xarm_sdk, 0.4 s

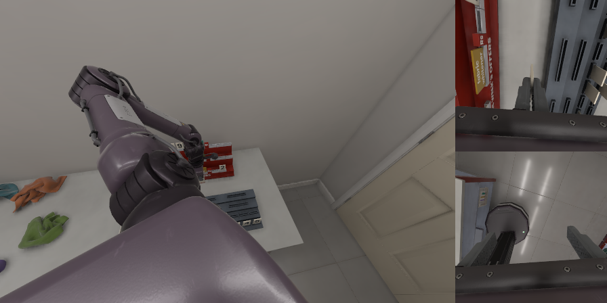R 398 -320 444, 0 0 -100, 0 -100 0, 110. L 221 519 171, 1 0 -100, -40 -92 0, 3. Base. Head 57 46. Camera 97 68 839, 37 58 -73, 84 -55 0
right.set_servo_cartesian([398.0, -320.0, 444.0, -179.9, 0.1, 0.0])
right.set_gripper_position(850)
left.set_servo_cartesian([221.0, 519.3, 170.6, -180.0, -0.4, -23.6])
left.set_gripper_position(23)
base.move(0.0, 0.0, 0.0)
head.move(56.9, 46.4)

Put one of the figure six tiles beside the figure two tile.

right.set_servo_cartesian([398.7, -319.4, 444.0, -179.9, 0.1, 0.0])
left.set_servo_cartesian([307.2, 571.8, 175.1, -180.1, -0.3, -24.1])
left.set_gripper_position(0)
base.move(-0.1, 0.0, 0.0)
